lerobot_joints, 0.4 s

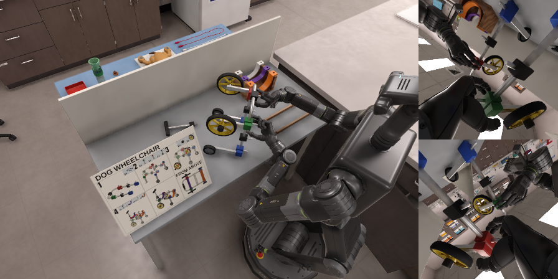R joints 21 30 -15 83 -39 59 -17, 539 -161 243, 80 46 39, -50 87 0, 66, tips 15 6 124, 24 87 125, 6 87 125, -10 40 66, -21 39 60. L joints 37 21 -85 113 -68 -77 -15, 439 17 244, 80 45 39, -49 87 0, 66, tips 15 -6 125, 24 -87 126, 6 -87 126, -10 -40 66, -21 -39 59. Torso joints 392. Base. Camera 105 745 1179, 36 -47 -81, -76 -65 3
{"right_j1.pos": 20.8, "right_j2.pos": 30.2, "right_j3.pos": -15.4, "right_j4.pos": 83.1, "right_j5.pos": -39.5, "right_j6.pos": 58.8, "right_j7.pos": -17.2, "right_grip.pos": 69, "right_thumb_x.pos": 14.8, "right_thumb_y.pos": 6.4, "right_thumb_z.pos": 124.0, "right_index_x.pos": 23.9, "right_index_y.pos": 87.4, "right_index_z.pos": 125.1, "right_middle_x.pos": 6.5, "right_middle_y.pos": 87.3, "right_middle_z.pos": 124.8, "right_ring_x.pos": -9.8, "right_ring_y.pos": 40.2, "right_ring_z.pos": 66.2, "right_little_x.pos": -21.0, "right_little_y.pos": 39.2, "right_little_z.pos": 59.9, "left_j1.pos": 37.4, "left_j2.pos": 20.7, "left_j3.pos": -85.2, "left_j4.pos": 112.9, "left_j5.pos": -68.5, "left_j6.pos": -77.2, "left_j7.pos": -14.9, "left_grip.pos": 68, "left_thumb_x.pos": 15.2, "left_thumb_y.pos": -6.4, "left_thumb_z.pos": 124.5, "left_index_x.pos": 24.0, "left_index_y.pos": -87.2, "left_index_z.pos": 125.8, "left_middle_x.pos": 6.2, "left_middle_y.pos": -87.0, "left_middle_z.pos": 125.9, "left_ring_x.pos": -9.8, "left_ring_y.pos": -39.9, "left_ring_z.pos": 66.0, "left_little_x.pos": -21.5, "left_little_y.pos": -38.8, "left_little_z.pos": 59.1, "t1.pos": 391.5, "forward.pos": 0.0, "left.pos": 0.0, "turn_left.pos": 0.0}

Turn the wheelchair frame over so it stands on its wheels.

{"right_j1.pos": 21.7, "right_j2.pos": 29.7, "right_j3.pos": -15.9, "right_j4.pos": 82.5, "right_j5.pos": -39.8, "right_j6.pos": 58.6, "right_j7.pos": -17.1, "right_grip.pos": 55, "right_thumb_x.pos": 14.8, "right_thumb_y.pos": 14.3, "right_thumb_z.pos": 124.1, "right_index_x.pos": 23.8, "right_index_y.pos": 79.4, "right_index_z.pos": 125.1, "right_middle_x.pos": 6.5, "right_middle_y.pos": 80.3, "right_middle_z.pos": 124.9, "right_ring_x.pos": -9.8, "right_ring_y.pos": 40.2, "right_ring_z.pos": 66.3, "right_little_x.pos": -21.0, "right_little_y.pos": 39.1, "right_little_z.pos": 59.2, "left_j1.pos": 37.7, "left_j2.pos": 20.9, "left_j3.pos": -84.8, "left_j4.pos": 112.5, "left_j5.pos": -68.6, "left_j6.pos": -76.8, "left_j7.pos": -14.0, "left_grip.pos": 58, "left_thumb_x.pos": 15.3, "left_thumb_y.pos": -12.8, "left_thumb_z.pos": 124.5, "left_index_x.pos": 24.0, "left_index_y.pos": -83.2, "left_index_z.pos": 125.8, "left_middle_x.pos": 6.2, "left_middle_y.pos": -79.4, "left_middle_z.pos": 125.9, "left_ring_x.pos": -9.9, "left_ring_y.pos": -40.1, "left_ring_z.pos": 65.4, "left_little_x.pos": -21.2, "left_little_y.pos": -38.8, "left_little_z.pos": 59.1, "t1.pos": 391.5, "forward.pos": 0.0, "left.pos": 0.0, "turn_left.pos": 0.0}
